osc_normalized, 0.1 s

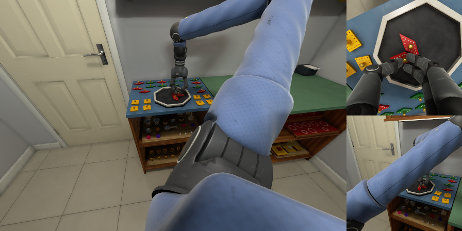R 412 -823 835, 1 1 -100, 98 20 1, 2, tips 0 -14 177, 15 13 179, -15 9 177. Base. Head -64 39. Camera 90 -85 1271, 34 -69 -63, -90 -44 0

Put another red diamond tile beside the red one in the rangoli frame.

[0.000, 0.002, -0.014, 0.000, 0.000, 0.000, 1.00, 0.000, 0.000, 0.000, 0.000, 0.000, 0.000, 0.000, 0.000, 0.000, 0.000, 0.000, 0.000, 0.000, 0.000]
